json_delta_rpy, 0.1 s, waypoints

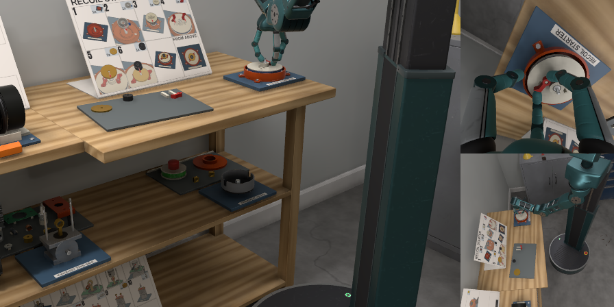R 158 -531 63, 0 0 -100, 75 66 0, 43, tips 0 -34 153, 24 14 154, -24 14 154. Base. Camera 351 1373 555, -3 -92 -40, -100 3 2

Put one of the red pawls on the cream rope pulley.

{"arm": {"position": {"x": 0.0, "y": 0.0, "z": 2.0}, "grip": 0.31, "thumb": {"thumb_x": 0.0, "thumb_y": -2.3, "thumb_z": 0.0}, "index": {"index_x": 1.5, "index_y": 0.7, "index_z": -1.0}, "middle": {"middle_x": -1.5, "middle_y": 0.7, "middle_z": -1.0}}, "base": {"forward": 0.2, "left": 0.0, "turn_left": 0.0}}
